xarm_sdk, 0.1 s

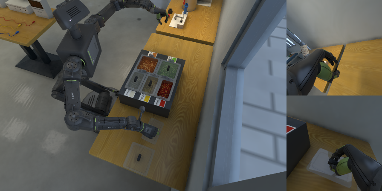R 553 -430 37, 12 34 -93, 94 -35 0, 11, tips 15 35 123, 24 61 125, 6 61 125, -10 40 61, -21 39 55. L 564 407 261, 28 -1 -96, -87 -42 -25, 24, tips 15 -27 124, 24 -67 125, 6 -67 125, -10 -41 66, -21 -39 60. Base. Camera 539 -830 1065, -6 54 -84, 99 11 -1
right.set_servo_cartesian([553.2, -430.0, 37.0, -179.8, -21.3, 69.6])
right.set_gripper_position(101)
right.move_thumb(14.8, 34.9, 123.5)
right.move_index(23.6, 61.1, 125.0)
right.move_middle(5.7, 61.3, 124.6)
right.move_ring(-9.8, 39.9, 61.4)
right.move_little(-20.6, 38.9, 55.4)
left.set_servo_cartesian([564.4, 407.2, 260.8, -165.6, -7.3, -66.3])
left.set_gripper_position(215)
left.move_thumb(15.4, -27.5, 124.0)
left.move_index(24.1, -66.5, 125.4)
left.move_middle(6.5, -67.0, 125.0)
left.move_ring(-9.8, -40.7, 66.3)
left.move_little(-21.5, -38.8, 59.6)
base.move(0.0, 0.0, 0.0)

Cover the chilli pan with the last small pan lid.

right.set_servo_cartesian([553.9, -429.2, 63.7, -179.7, -21.3, 69.7])
right.set_gripper_position(0)
right.move_thumb(16.8, 47.2, 119.1)
right.move_index(22.2, 52.9, 121.8)
right.move_middle(5.4, 54.9, 122.3)
right.move_ring(-9.8, 39.9, 58.4)
right.move_little(-20.6, 38.9, 53.4)
left.set_servo_cartesian([564.1, 407.4, 260.9, -165.6, -7.4, -66.3])
left.set_gripper_position(212)
left.move_thumb(15.5, -27.7, 124.0)
left.move_index(24.0, -65.8, 125.4)
left.move_middle(6.4, -66.2, 125.0)
left.move_ring(-9.9, -40.7, 66.4)
left.move_little(-21.2, -38.7, 59.6)
